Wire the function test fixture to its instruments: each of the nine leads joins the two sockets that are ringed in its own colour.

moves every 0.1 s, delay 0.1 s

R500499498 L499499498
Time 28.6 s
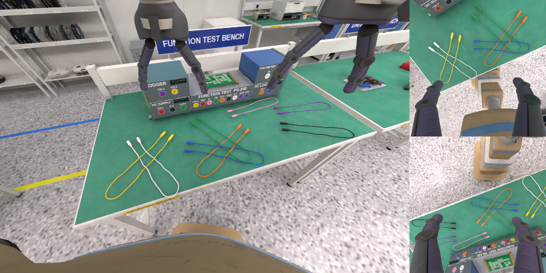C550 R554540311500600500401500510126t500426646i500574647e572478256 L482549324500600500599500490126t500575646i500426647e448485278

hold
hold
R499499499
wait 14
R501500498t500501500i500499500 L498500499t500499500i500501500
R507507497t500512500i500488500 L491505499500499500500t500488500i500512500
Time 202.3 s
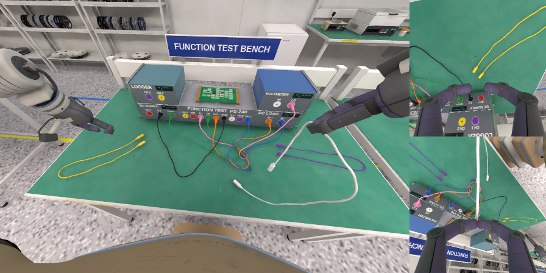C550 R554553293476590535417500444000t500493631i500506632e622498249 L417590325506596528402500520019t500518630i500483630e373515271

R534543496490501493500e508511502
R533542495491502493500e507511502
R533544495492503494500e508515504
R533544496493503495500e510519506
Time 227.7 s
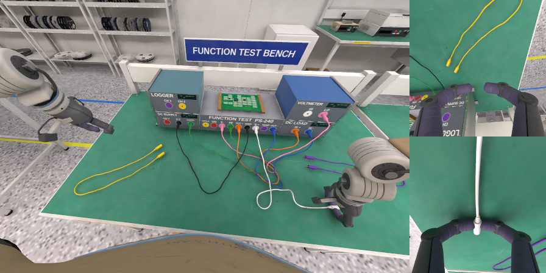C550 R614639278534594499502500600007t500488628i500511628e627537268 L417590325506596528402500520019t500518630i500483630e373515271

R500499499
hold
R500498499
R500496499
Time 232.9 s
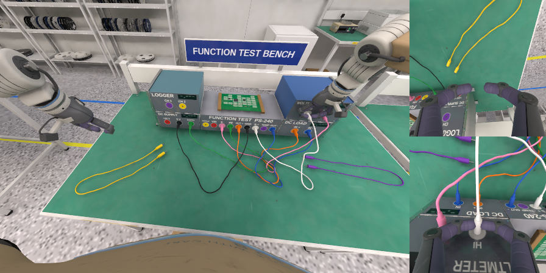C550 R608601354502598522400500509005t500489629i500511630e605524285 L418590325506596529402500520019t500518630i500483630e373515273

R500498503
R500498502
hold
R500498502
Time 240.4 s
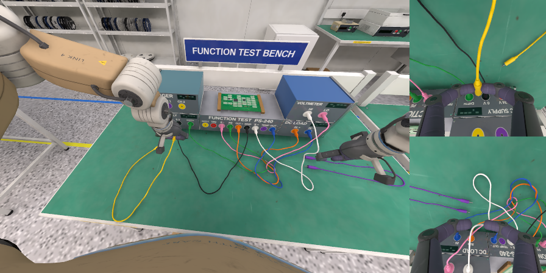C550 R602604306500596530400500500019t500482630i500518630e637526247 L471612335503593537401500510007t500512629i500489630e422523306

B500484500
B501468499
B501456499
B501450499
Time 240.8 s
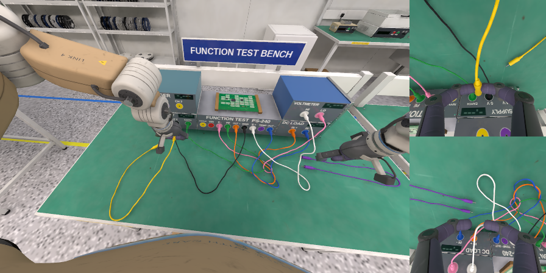C550 R602604306500596529400500500019t500482630i500518630e639526247 L472612335504593537401500510007t500512629i500489630e424523306

B501453499
B500462499
B500478499
L494499499
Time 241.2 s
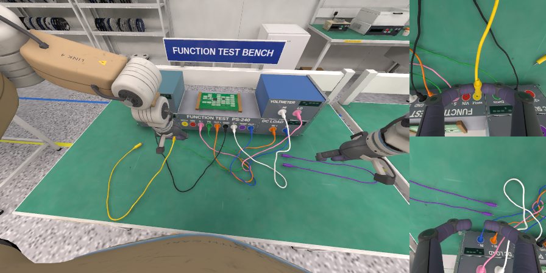C550 R601605306499596529400499500019t500482630i500518630e635526248 L471612335503593537401499510007t500512629i500489630e420523306

hold
hold
hold
hold
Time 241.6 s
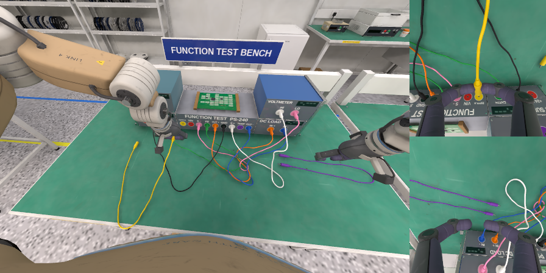C550 R601604306500596530400500500019t500482630i500518630e637526248 L471612335504593537400500510007t500512629i500489630e422523306

hold
hold
hold
L499503505
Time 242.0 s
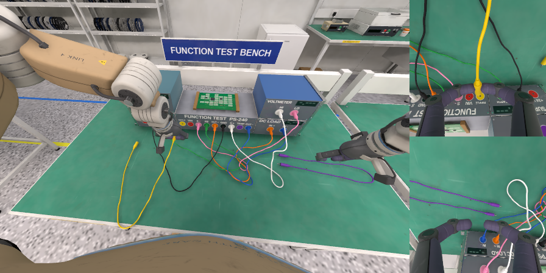C550 R602604306500596530400500500019t500482630i500518630e636526248 L471612335503593537400500510007t500512629i500489630e422523306

L500508511
L500514518501500500500
L500519524503500499500
L499522526504500499500t500491495i500515491
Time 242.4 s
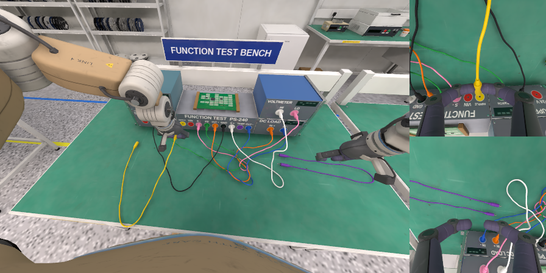C550 R602604306500596530400500500019t500482630i500518630e637526248 L472615340503593538400500510007t500512629i500489630e422526307

L499523524t500489494i500517489
L500520518503501499500t500487492i500520486
L500516511t500486491i500523484
L500509505t500484489i500525481
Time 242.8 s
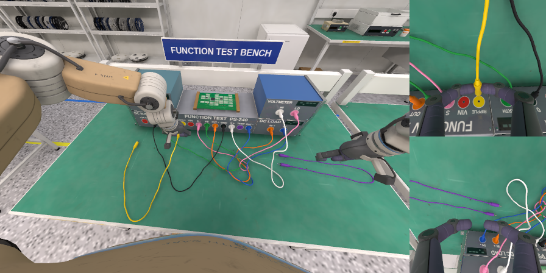C550 R602604306500596530400500500019t500482630i500518630e637526247 L472625350504591541401500510007t500512629i500489630e424534309

hold
Lt500488492i500520486
Lt500492495i500515491
L498498500i500513492
L499496506t500492496
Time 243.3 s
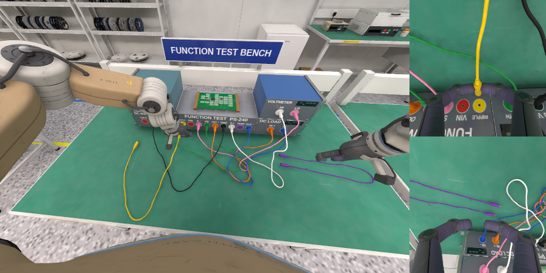C550 R602604306500596530400500500019t500482630i500518630e637526247 L472627352505591542401500511007t500512629i500489630e424536309

L500493512501499500500
L500495515
L500498515
L500501513
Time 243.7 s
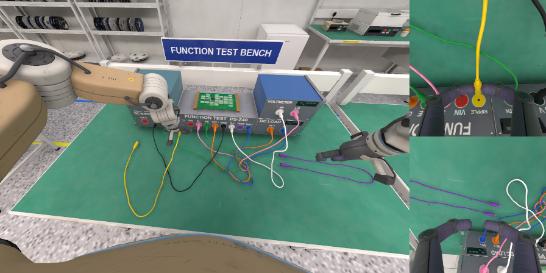C550 R602604306500596530400500500019t500482630i500518630e637526247 L472626356504590543400500510007t500512630i500489630e425536309

L500500511e509501501
L500500508
L500499507
L500499505
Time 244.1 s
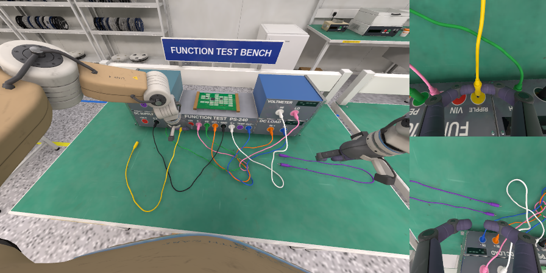C550 R602604306500596530400500500019t500482630i500518630e637526247 L473627361504590543400500510007t500512630i500489630e428536309

L499499505
L499498505
L499498505t500491495i500515491
L499498506t500489493i500518488
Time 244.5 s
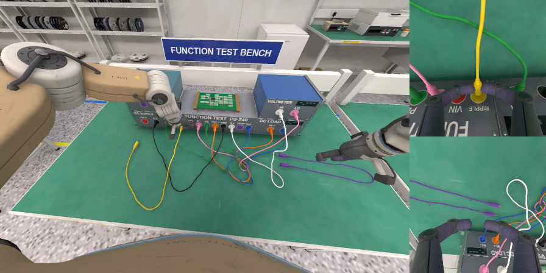C550 R602604306500596530400500500019t500482630i500518630e637526248 L473627364504590542401500510007t500512630i500489630e429537310

L499498506t500487492i500520486
L499498505t500486490i500523483
L499498506t500484489i500525481
L499498507t500482487i500527478
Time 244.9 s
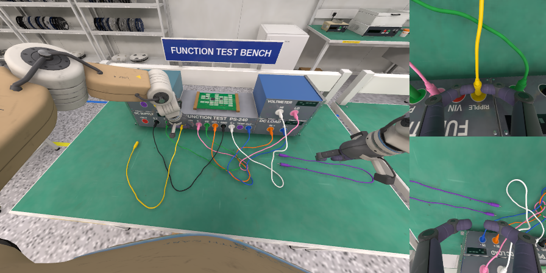C550 R602604306500596530400500500019t500482630i500518630e637526248 L473627365504591542401500510007t500512629i500489630e430537310

L499498508t500483488
L499498509
L499498510t500483487i500527479
hold
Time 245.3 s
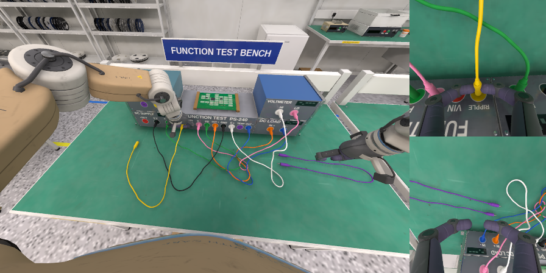C550 R602604307500596530400500500019t500482630i500518630e637526249 L474627367504590542401500510007t500512629i500489630e431538311

L499498505
L498498503
L498497500
hold
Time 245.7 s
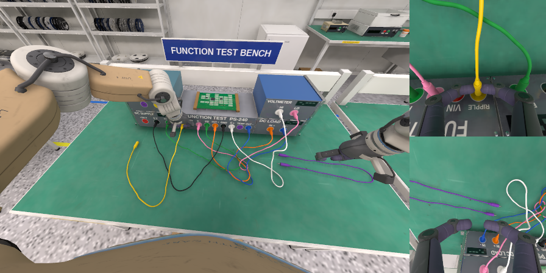C550 R602604307500596530400500500019t500482630i500518630e637526249 L474627367504590543401500510007t500512629i500489630e431538310

hold
R499498498
hold
Lt500486491i500522485
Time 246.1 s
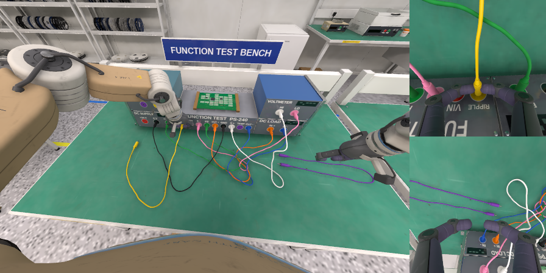C550 R602604306500596530400500500019t500482630i500518630e637526248 L473627366505590543401500510007t500512629i500489630e430538310

L498498500t500495497i500508496
L498499499500500500500t500501500i500499500
L498498499t500503500i500497500
Lt500505500i500495500
L498496499i500497500
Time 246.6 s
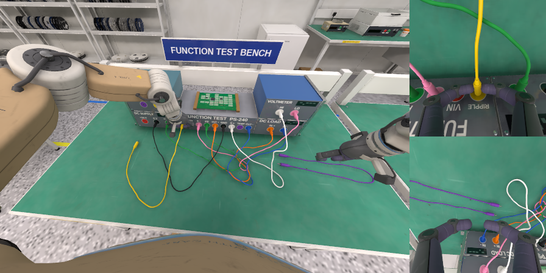C550 R602604306500596530400500500019t500482630i500518630e637526248 L473627366504590543401500510011t500514629i500486630e430538310

L498493496t500503500i500498500
L498488491i500499500
L496483484i500499500
L487476476501499500500t500500501
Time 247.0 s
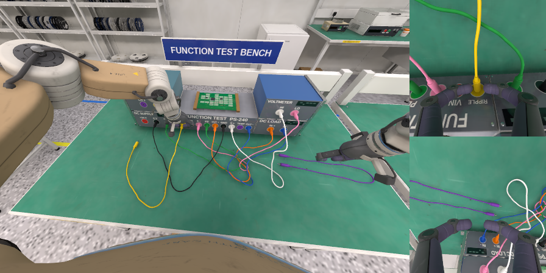C550 R602604306500596530400500500019t500482630i500518630e637526247 L473624364504590543401500510018t500518629i500484630e429536309

L474471470t500500501
L458476472501499500500e457480489
L445486478500498500500e449485484
L438494484500498500500
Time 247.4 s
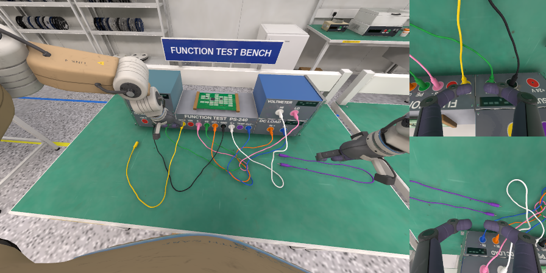C550 R602604306500596530400500500019t500482630i500518630e637526247 L463615354504589545400500509018t500518630i500483630e415528306

L435498487500498500500
L436501489
L439504489501498500500
L446513490e460513471
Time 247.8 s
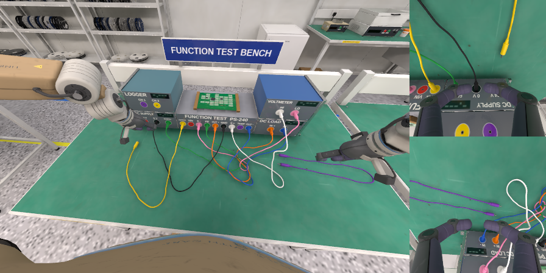C550 R602604306500596529400500500019t500482630i500518630e637526247 L434614348503589545400500506018t500518630i500483630e391527296

L459520492
L477523495500499500500
L490522498
L497514499
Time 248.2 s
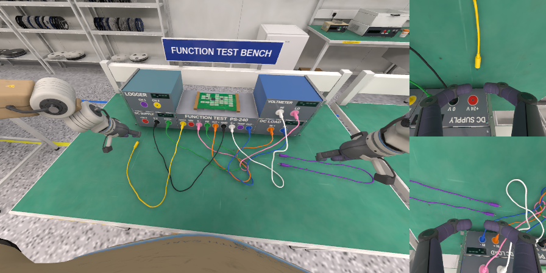C550 R602604306500596530400500500019t500482630i500518630e637526248 L420623346503589546400501505018t500518630i500483630e378533286

hold
hold
hold
hold
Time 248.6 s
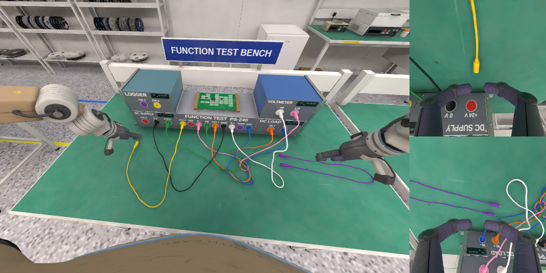C550 R602604306500596530400500500019t500482630i500518630e637526248 L419625346503589546400500505018t500518630i500483630e378536286

hold
L501499499
L502498499
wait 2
L500499499
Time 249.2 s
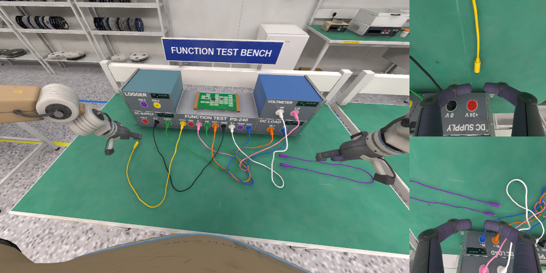C550 R602604306500596530400500500019t500482630i500518630e637526248 L420625346503589546400500505018t500518630i500483630e378535287

hold
L500505499501501500500
L499515498501504500500
L499523497500506500500
L499525497500507500500
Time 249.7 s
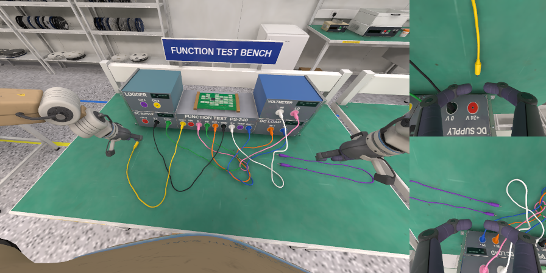C550 R602604306500596530400500500019t500482630i500518630e637526248 L420628346504589546400500507018t500518630i500483630e378537287

L500522498500505500500e498517500
L500517498e499516500
L500509498e500511500
L500503499e501505501
